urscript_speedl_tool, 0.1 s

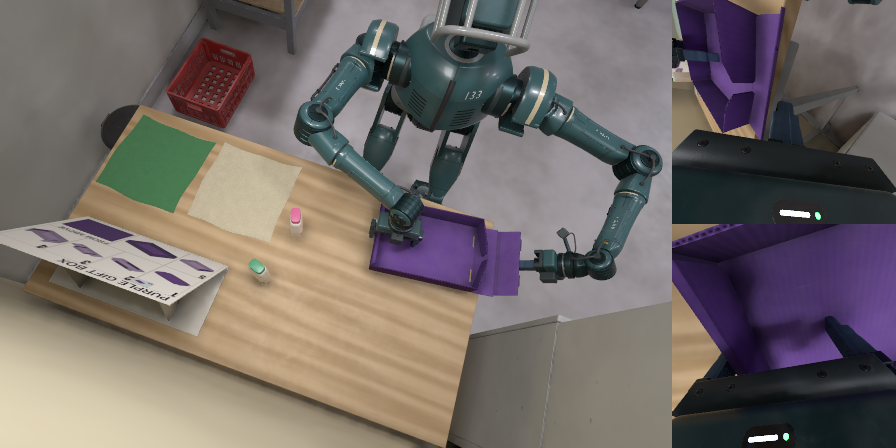R 217 1050 348, 2 100 -1, 97 -2 -23, 108. L 546 1048 273, -72 68 15, 66 73 -15, 0. Base. Camera 1883, 5 94 35, 100 -5 0

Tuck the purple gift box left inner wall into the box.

speedl(in_tool([0.000, 0.000, 0.000, 0.00, 0.00, 0.00]), a=5) # right
rq_move(4) # right
speedl(in_tool([0.002, -0.067, -0.028, -0.17, 0.04, -0.05]), a=5) # left
rq_move(255) # left
set_base([0.000, 0.000, 0.00])
